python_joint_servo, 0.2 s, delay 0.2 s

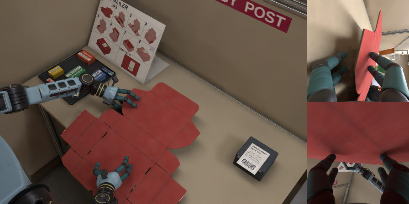R joints 25 53 -83 120 -39 -33 -22, 398 -46 834, 70 57 -43, -70 66 -27, 99, tips 19 -58 132, 19 58 131, -19 58 131, -19 -58 131. L joints 46 21 -47 42 121 -47 78, 656 104 853, 45 -81 -38, 3 -41 91, 50, tips 19 33 131, 19 -33 131, -19 -33 131, -19 33 131. Torso joints 725. Base. Camera 44 -576 1919, 48 44 -76, 67 -74 0
right.servo_j([0.431, 0.929, -1.448, 2.093, -0.688, -0.580, -0.392])
right.gripper.move(0.099)
right.move_thumb(0.019, -0.058, 0.132)
right.move_index(0.019, 0.058, 0.131)
right.move_middle(-0.019, 0.058, 0.131)
right.move_ring(-0.019, -0.058, 0.131)
left.servo_j([0.798, 0.370, -0.822, 0.725, 2.115, -0.825, 1.353])
left.gripper.move(0.050)
left.move_thumb(0.019, 0.033, 0.131)
left.move_index(0.019, -0.033, 0.131)
left.move_middle(-0.019, -0.033, 0.131)
left.move_ring(-0.019, 0.033, 0.131)
torso.move(0.725)
base.move(0.000, 0.000, 0.000)

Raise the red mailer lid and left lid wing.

right.servo_j([0.613, 0.936, -1.530, 2.103, -0.263, -0.566, -0.537])
right.gripper.move(0.100)
left.servo_j([0.777, 0.355, -0.803, 0.793, 2.098, -0.807, 1.290])
left.gripper.move(0.008)
left.move_thumb(0.019, 0.012, 0.125)
left.move_index(0.019, -0.002, 0.122)
left.move_middle(-0.019, -0.001, 0.121)
left.move_ring(-0.019, 0.001, 0.121)
